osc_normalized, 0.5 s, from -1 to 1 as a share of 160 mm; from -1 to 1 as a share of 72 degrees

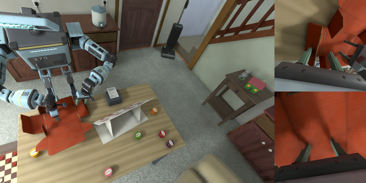R 527 -51 15, 0 0 -100, 100 7 0, 67. L 520 139 85, 2 -38 -92, 6 -92 38, 56. Base. Camera 1197 115 1075, -49 40 -78, 44 88 17

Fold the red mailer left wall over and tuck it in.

[0.000, 0.000, 0.000, 0.000, 0.000, 0.000, -0.23, -0.025, 0.456, -0.104, 0.027, 0.001, 0.000, -0.02, 0.000, 0.000, 0.000]
